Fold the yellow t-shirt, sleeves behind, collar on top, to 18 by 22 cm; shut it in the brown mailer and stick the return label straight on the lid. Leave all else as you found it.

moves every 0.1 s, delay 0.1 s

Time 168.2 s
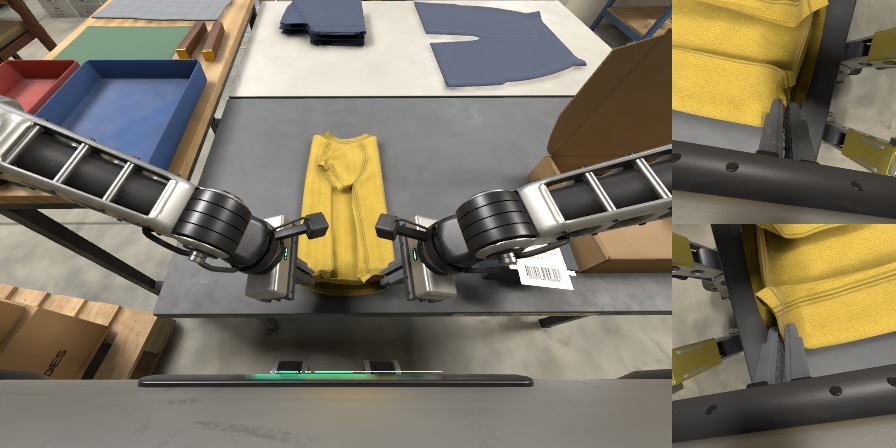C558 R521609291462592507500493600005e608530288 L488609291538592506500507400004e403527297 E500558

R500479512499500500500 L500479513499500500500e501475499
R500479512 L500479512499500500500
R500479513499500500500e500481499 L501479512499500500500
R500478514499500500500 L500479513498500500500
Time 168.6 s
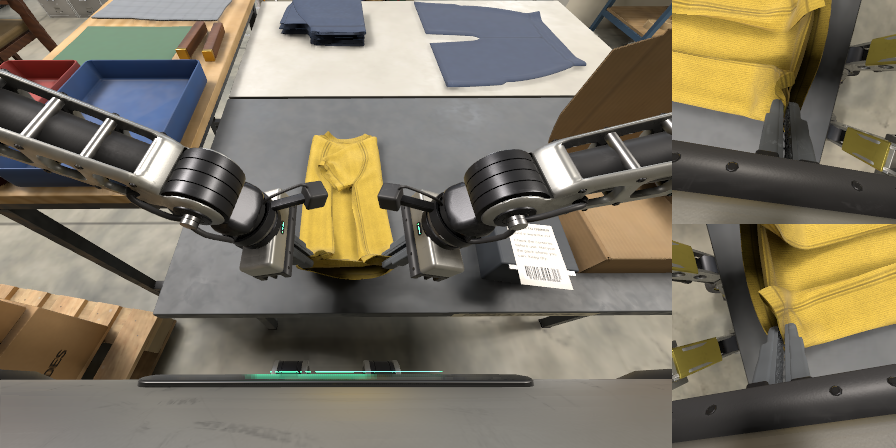C558 R521601296462593505500494600005e608523288 L488600296538592505500505400004e402518297 E500558

R499478518498500500500 L500478518
R500478523 L500477524499500500500
R500477526499500500500 L500478526498501500500
R500477526499500500500 L500478526
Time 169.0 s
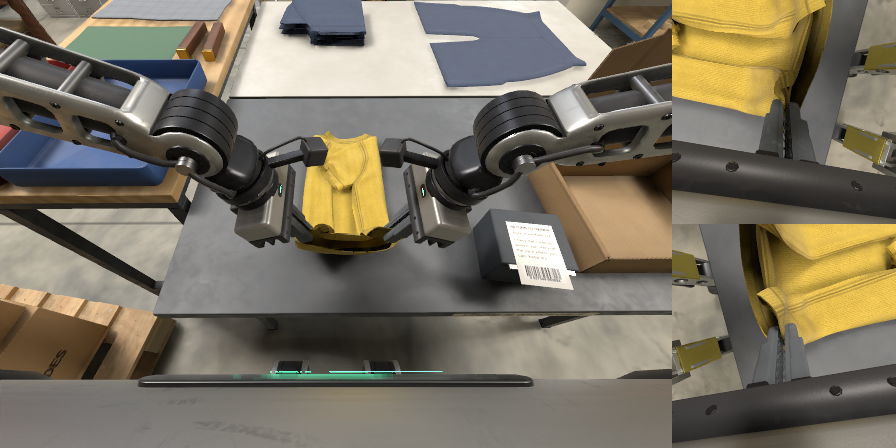C558 R521591304462593503500496600004e608516287 L488591304538593504501504400004e402511295 E500558

R499482527498500500500 L500482527499500500500
R500487528 L500487529499499500500
R500489529499500500500 L500489529498500500500
R500489527499500500500 L500489527
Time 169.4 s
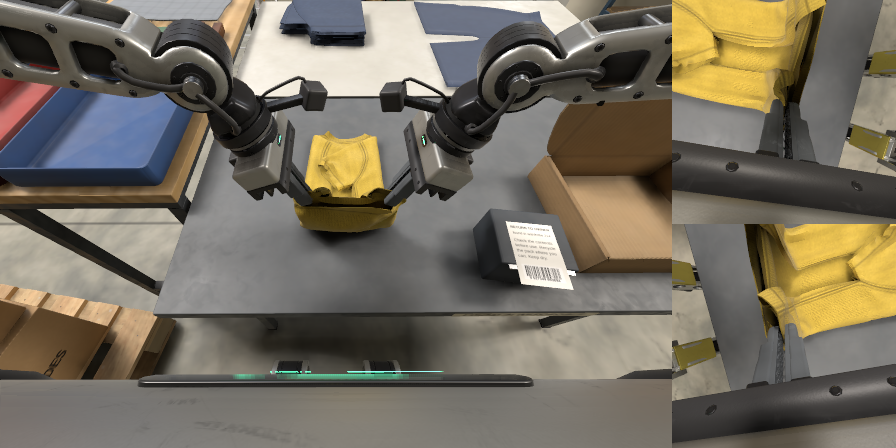C558 R521583315462593501500499600004e606513289 L488583316538593501500501400004e402510294 E500558

R500493517 L500494516e506497503
L500498506
hold
hold
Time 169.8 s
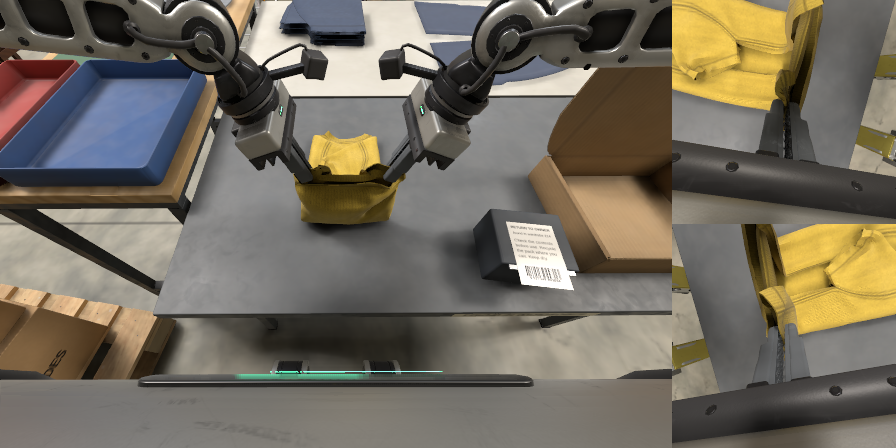C558 R521580323462593500500500600004e604513290 L488580323538593500500500400004e404509296 E500558

hold
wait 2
L500500500499500500500
hold
B505500500
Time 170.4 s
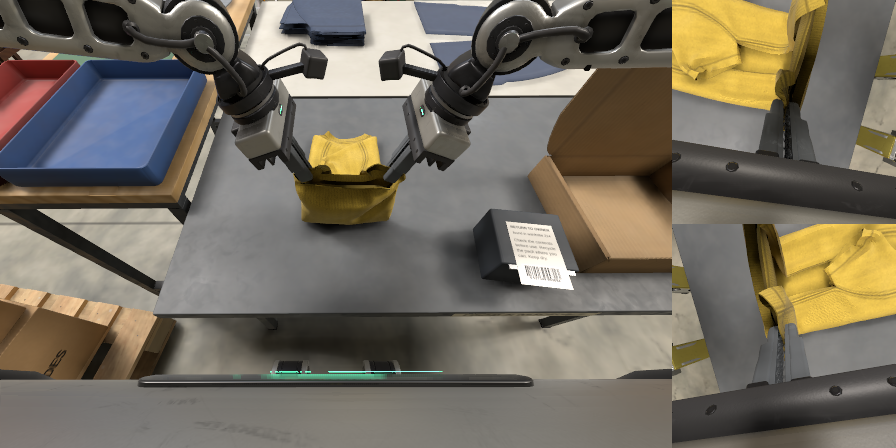C558 R521580323462593500500500600004e604513290 L488580323538593500500500400004e404509296 E500558

B518500500
B534500500
B544500500
B545500500
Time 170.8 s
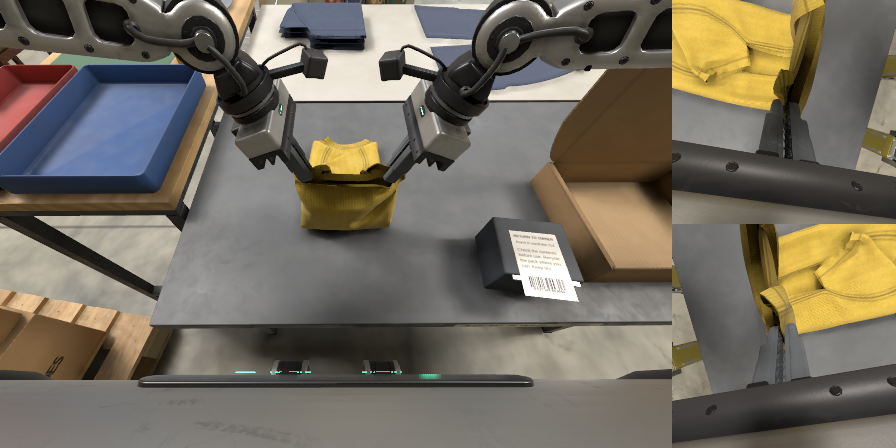C558 R521580323462593501500499600004e604513291 L488580323538593500500500400004e404509296 E500558

L500500499 B536500500
B520500500
hold
hold
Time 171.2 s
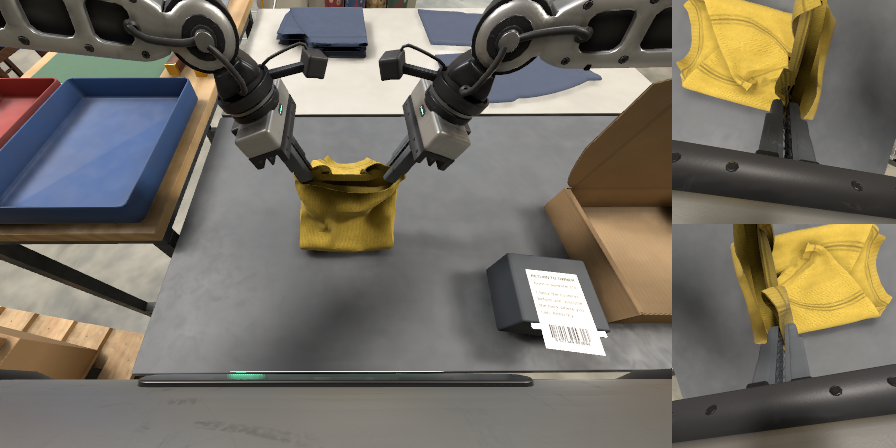C558 R521580323462593500500500600004e604513290 L488580323538593499500499400004e404509295 E500558

hold
hold
hold
hold
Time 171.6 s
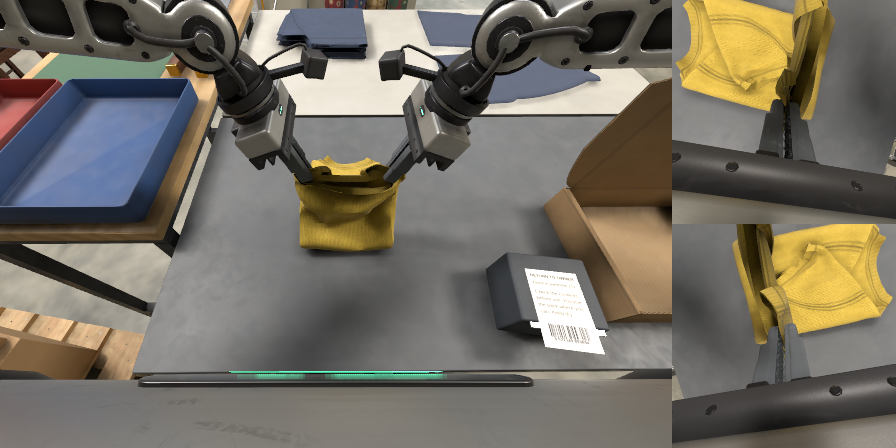C558 R521580323462593500500500600004e604513290 L488580323538593500500500400004e404509296 E500558

hold
hold
R500505509499500500500 L500505509499500500500
R500510518498500500500 L500510518498500500500
R500512523498500500500 L500512523
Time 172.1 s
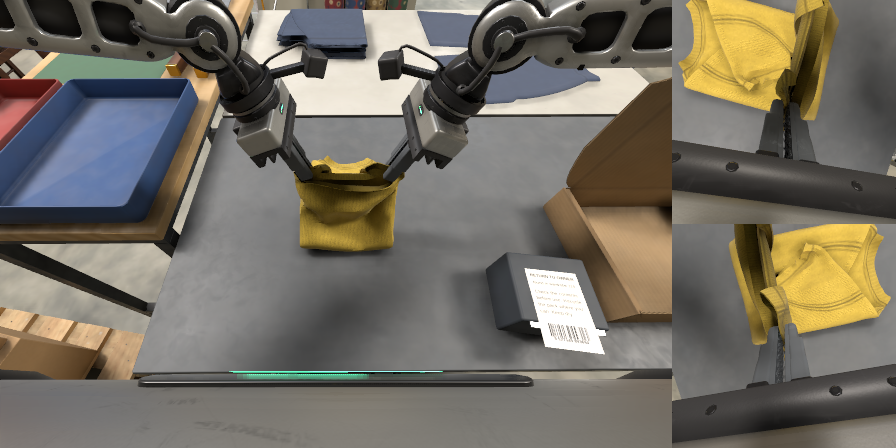C558 R521581325462593499500501600004e603514291 L488581326538593499500499400004e404510296 E500558

R500511523498500500500 L500512523499500500500
R500510522498500500500 L500511522498500500500
R500512522498500500500 L500512522
R500514521498500500500 L500514520498500500500
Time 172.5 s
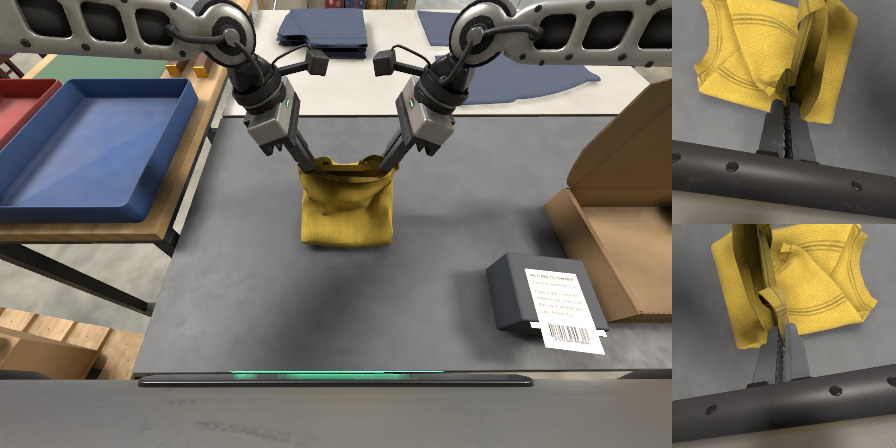C558 R521586335462593496500504600004e599518295 L488586335538593496500496400004e408515300 E500558

R500515519 L500516519498500500500
R500516518499500500500 L500516519498500500500
R500517519498500500500 L500516518
R500517519498500500500 L500517518498500500500
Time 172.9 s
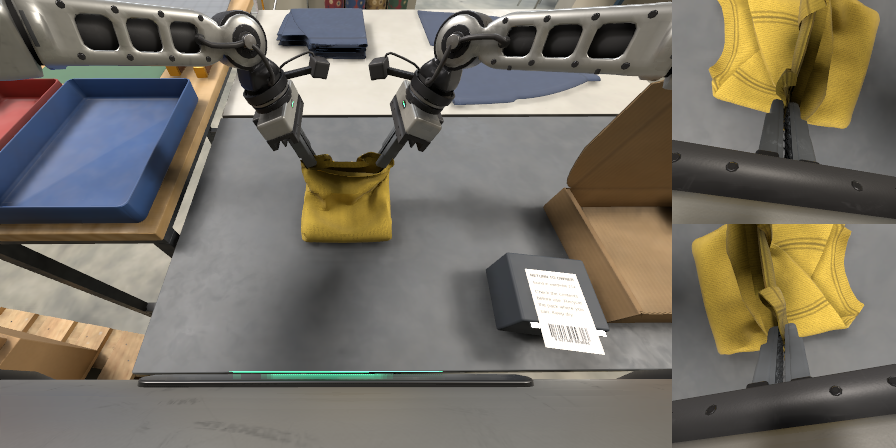C558 R521593343462592494499507600004e594523299 L488593344538592493500493400004e413521303 E500558

R499516518498500500500 L500517518498500500500
R500516515498501500500 L500516515498500500500
R500516511498501500500 L500515512498499500500
R500515510498500500500 L500515510
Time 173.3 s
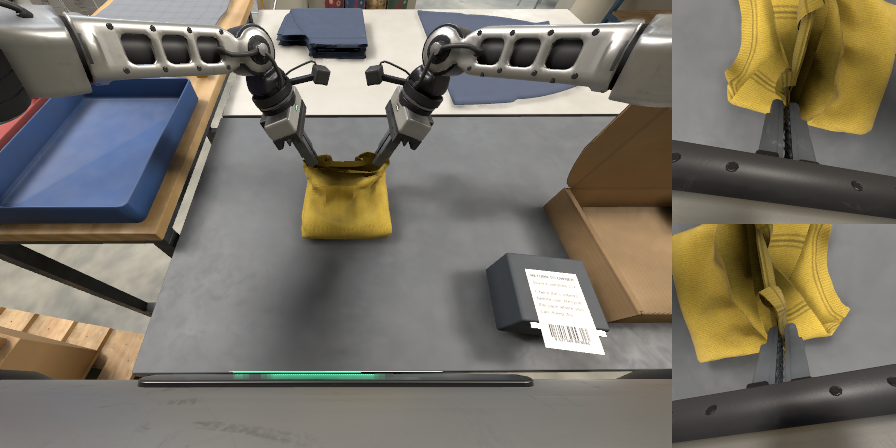C558 R521600350462592490500510599004e587528303 L488600350538592490500490401004e419527305 E500558

R500515510 L500515509498500500500
R500515510498500500500 L500516509
R500514509 L500515509498500500500
R500509505499500500500 L500509506
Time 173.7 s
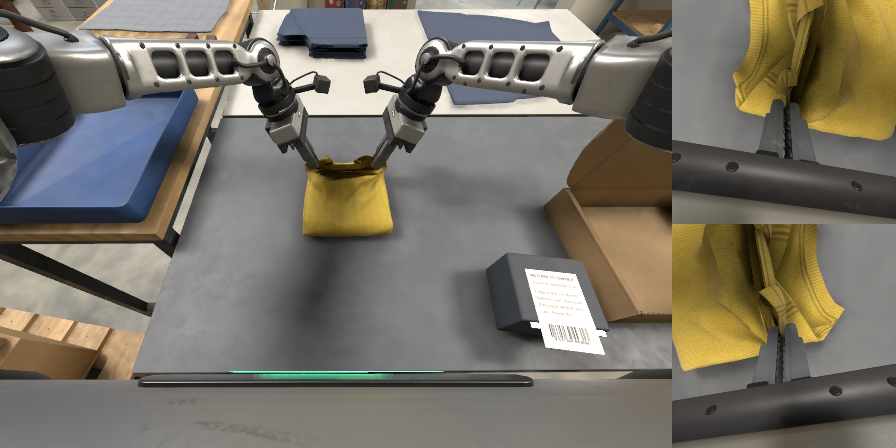C558 R521606355462592488500513599004e581533305 L488607354538592488500487401004e425533307 E500558

hold
hold
R500500500
hold
hold
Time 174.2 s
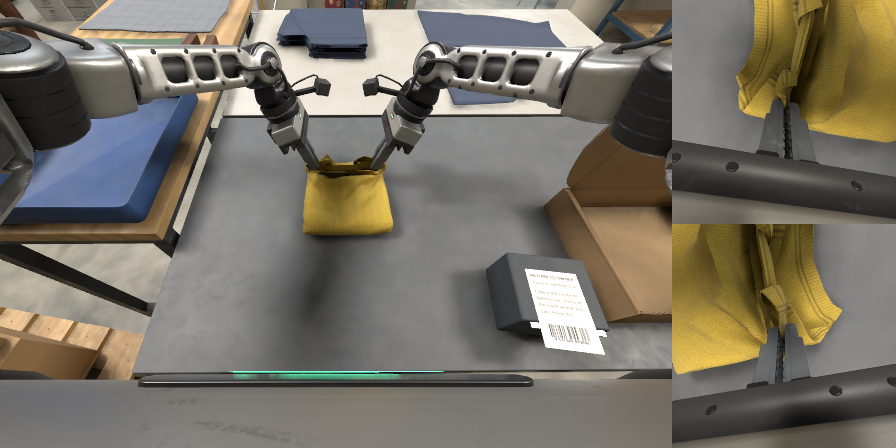C558 R521608355462592487500513599004e579535305 L488608355538592487500486401004e427535307 E500558

hold
R500501500500500500510 L500500501500500500510
R500502501500500500517 L500501501500500500518
L500502501
R500501502 L500502502
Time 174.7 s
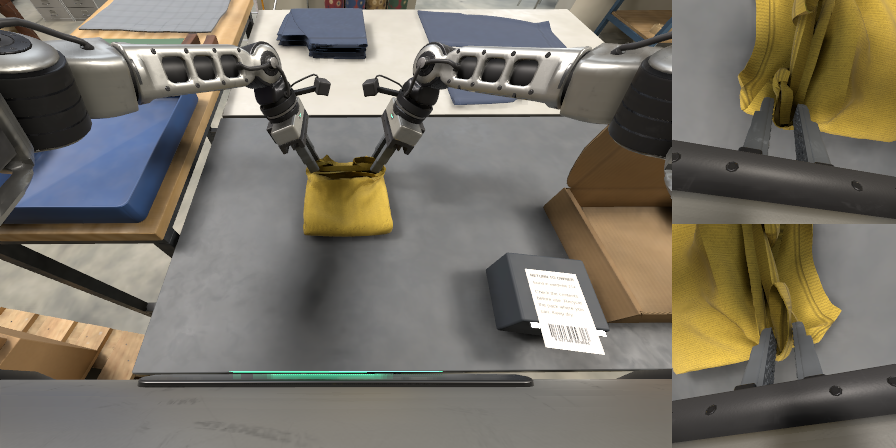C558 R521608356462592488500513599021e579535305 L488608356538592488500486401022e427535307 E500558

R500500505 L500500505
R500498508500500500503 L500498508500500500503
R500497510 L500498510
R500497511 L500498510
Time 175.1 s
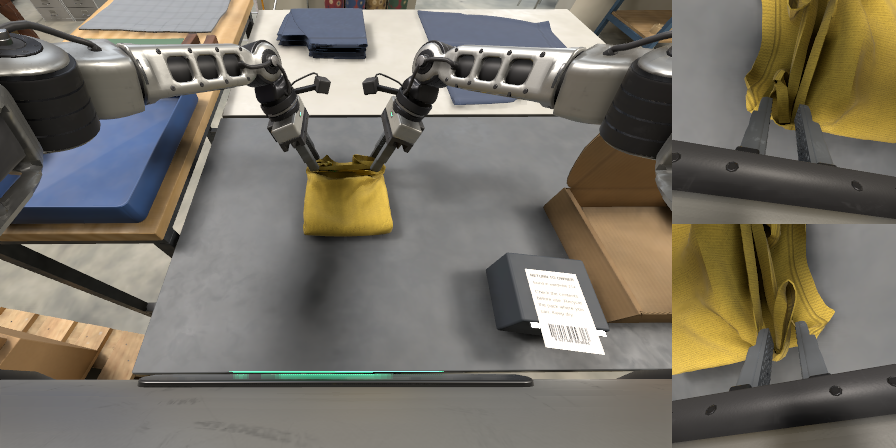C558 R521608358462592487500514599024e577536306 L488608358538592488500486401025e429536308 E500558

R500498511 L500498510
R499496510500500500510 L500496510500500500509
R500490504 L500490504
R502484499500500500507 L498484498500500501508
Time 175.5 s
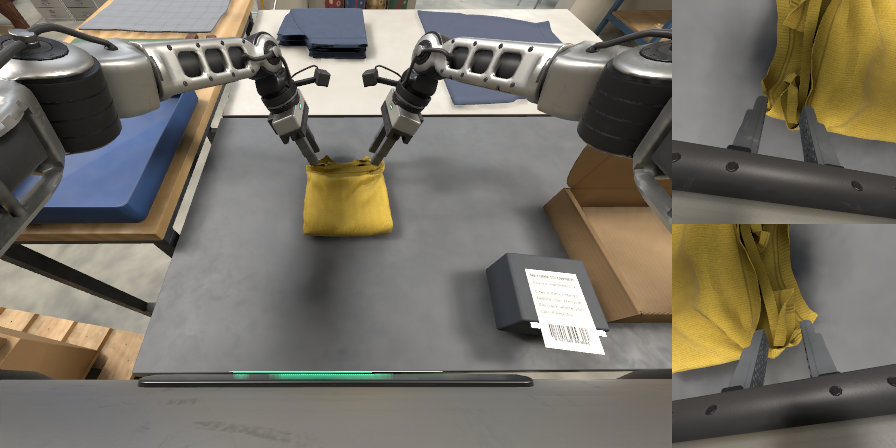C558 R521607362462592487500514599034e572537307 L488607362538592487500486401034e434537308 E500558

R504481496 L497481496
R503481495500500500509 L497481496500500500508
R502481496e509486499 L498481495
R502483496e507485499 L498482495e491484499
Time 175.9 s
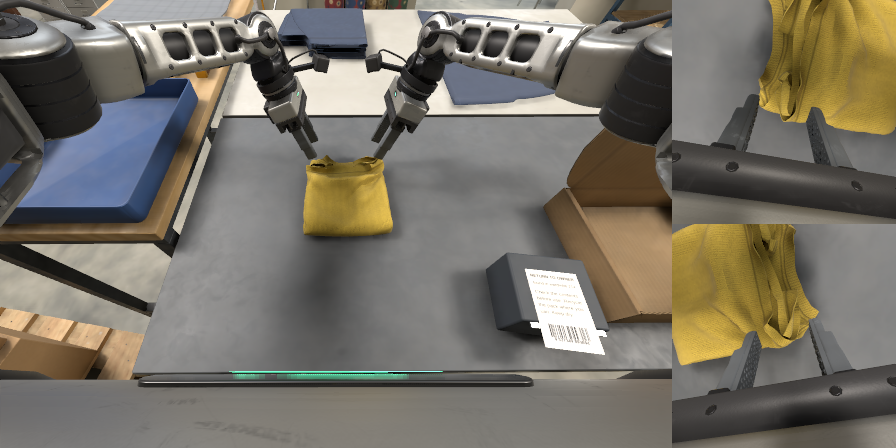C558 R522600361462592487500513599050e576532307 L487600361537592487500486401050e430532308 E500558

R502489497e504491499 L499489497e494489499
Re502499500
L500501500
hold
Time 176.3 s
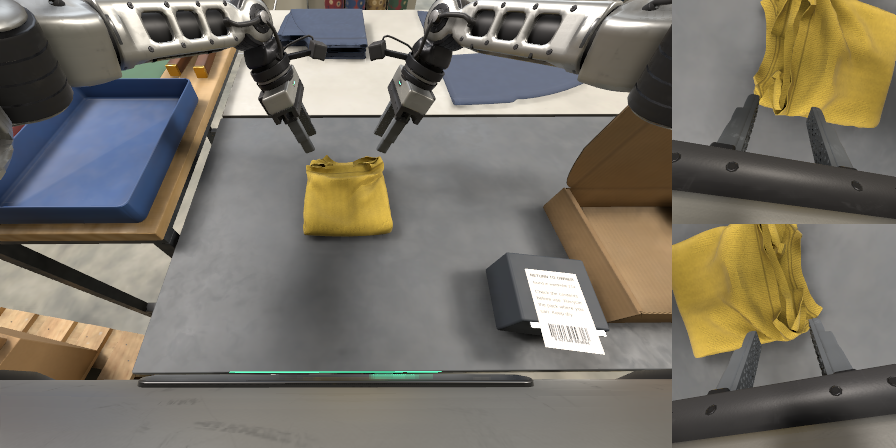C558 R522594360462592487500514599050e579528306 L487595360537592488500486401050e427528308 E500558

hold
hold
R499510502499500500515 L503510501499500500511
R499519504498500500531 L506519501498500500522
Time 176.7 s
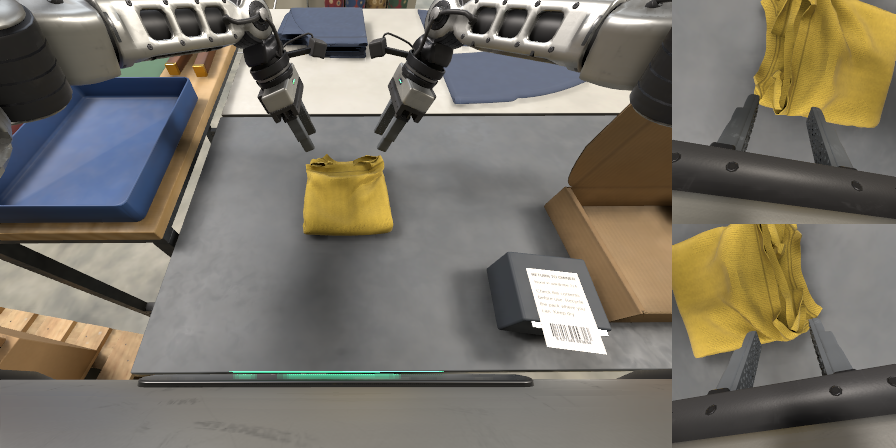C558 R522594360462592487500514599050e579528306 L487594360537592487500486401050e427527308 E500558

R498523505497500500500 L507524502498500500500
R499521505 L506522502498500500500
R499518502499500500500 L504519501
R500516501 L502515501
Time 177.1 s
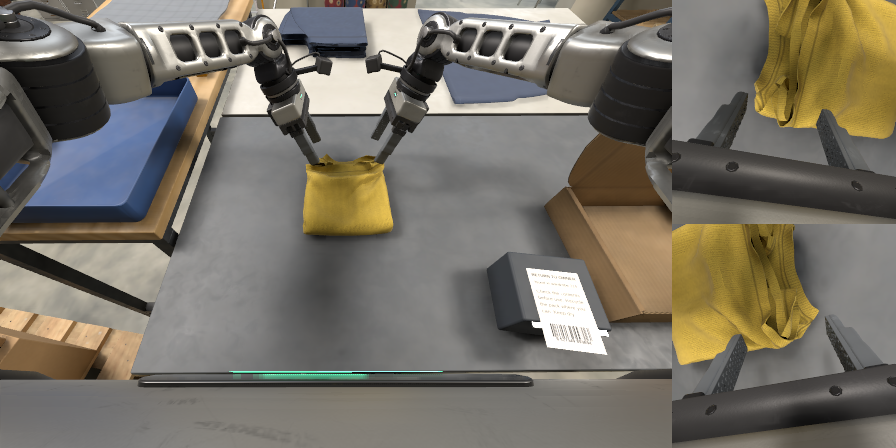C558 R522602362462591484500517599081e573534307 L489603360538591484500483401072e434534309 E500558

R500514501 L500513501
R499514500 L500514500
R500513500 L500514500
R501512500 L500513500
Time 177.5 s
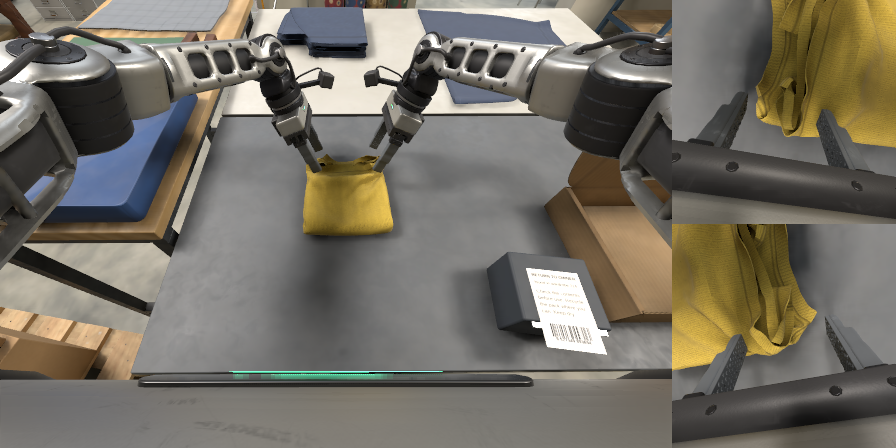C558 R522609362462591484500517598081e570538307 L490609361538591484500483401072e437538308 E500558

R500508500 L500508500
hold
hold
hold
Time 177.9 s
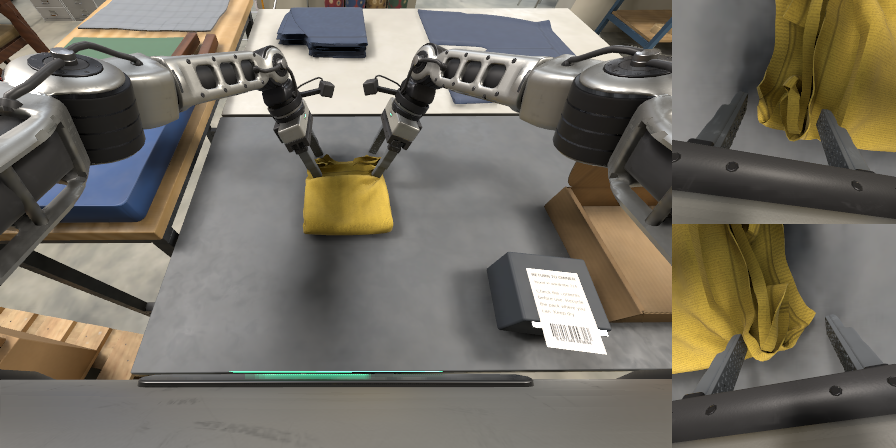C558 R522612362462591484500517599081e569540307 L490613361537591484500483401072e438540308 E500558

hold
R500500500500500500491 L500500500500500500493
R500500499 L500500499
R500501497500500500488 L500500498500500500492
R500501496 L500501497
R500501496500500500491 L500501497500500500490
